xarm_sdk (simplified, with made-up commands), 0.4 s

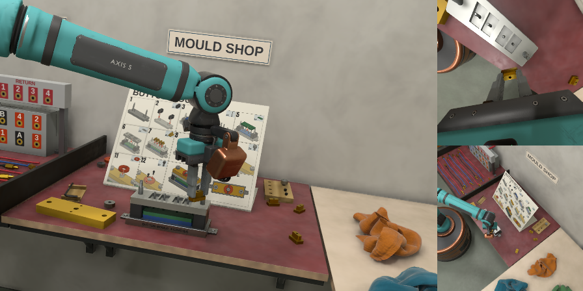R 546 -410 122, 0 0 -100, 94 -35 0, 26. Base. Camera -195 -816 444, 87 43 -24, 47 -88 11
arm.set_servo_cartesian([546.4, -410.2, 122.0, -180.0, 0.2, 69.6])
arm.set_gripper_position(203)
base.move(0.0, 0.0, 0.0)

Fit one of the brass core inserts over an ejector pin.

arm.set_servo_cartesian([552.0, -304.6, 126.0, -180.0, -0.2, 104.0])
arm.set_gripper_position(3)
base.move(0.1, -0.2, 0.0)
